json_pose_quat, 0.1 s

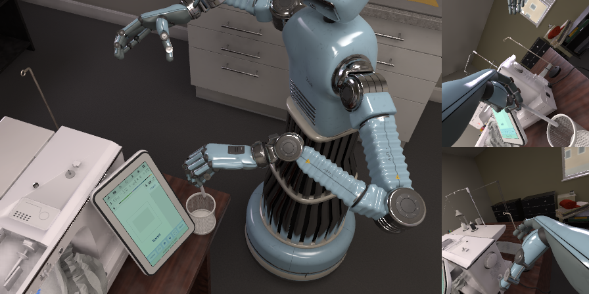R 552 -103 1186, 40 71 -58, 87 -49 0, 108, tips 16 23 126, 25 155 127, 7 155 127, -11 156 122, -28 156 103. L 520 178 987, 42 6 -90, -80 50 -34, 0, tips 15 -82 125, 25 -97 127, 7 -93 127, -11 -90 122, -28 -93 106. Camera 763 843 1947, -27 -59 -77, -91 41 0
{"right": {"position": [0.552, -0.103, 1.186], "rotation": [0.233, -0.768, -0.449, -0.394], "gripper": 0.108, "thumb": [0.016, 0.023, 0.126], "index": [0.025, 0.155, 0.127], "middle": [0.007, 0.155, 0.127], "ring": [-0.011, 0.156, 0.122], "little": [-0.028, 0.156, 0.103]}, "left": {"position": [0.520, 0.178, 0.987], "rotation": [0.203, -0.496, 0.841, -0.082], "gripper": 0.000, "thumb": [0.015, -0.082, 0.125], "index": [0.025, -0.097, 0.127], "middle": [0.007, -0.093, 0.127], "ring": [-0.011, -0.090, 0.122], "little": [-0.028, -0.093, 0.106]}}

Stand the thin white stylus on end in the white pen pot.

{"right": {"position": [0.552, -0.104, 1.185], "rotation": [0.233, -0.767, -0.449, -0.394]}, "left": {"position": [0.523, 0.172, 0.988], "rotation": [0.243, -0.446, 0.859, -0.059], "thumb": [0.017, -0.091, 0.122], "index": [0.023, -0.089, 0.124], "middle": [0.006, -0.092, 0.127]}}
